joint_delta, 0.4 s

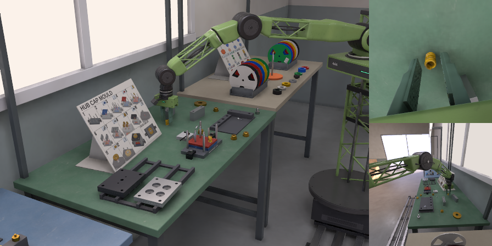R joints 11 78 45 0 57 -46, 1132 -214 18, 0 0 -100, 57 -82 0, 31. Torso joints 816. Base. Camera 1905 1583 788, -40 -84 -37, -90 44 -2

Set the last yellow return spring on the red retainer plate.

R500506498500495500500 B500500500
